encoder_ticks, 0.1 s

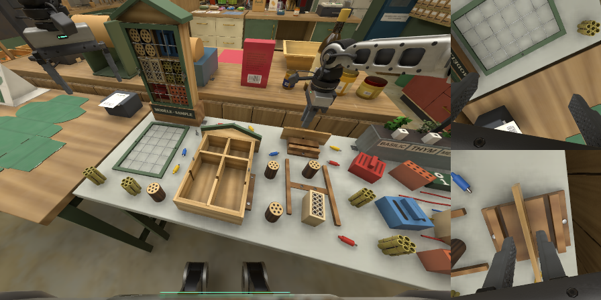R joints 106 38 -120 70 -71 75 -50, 549 -285 108, 0 0 -100, 97 -23 0, 26. L joints 113 46 -104 63 -77 100 -127, 532 361 254, 0 -1 -100, -60 80 0, 110. Torso joints 391. Base. Head 0 49. Camera 118 0 442, 66 0 -75, 0 -100 0
3252,2482,678,2847,1242,2906,1478,26,3337,2569,866,2761,1175,3186,603,110,391,0,0,2048,2047,2602

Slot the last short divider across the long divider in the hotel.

3227,2480,676,2844,1232,2883,1479,26,3337,2569,866,2761,1175,3187,603,110,391,0,0,2048,2047,2600
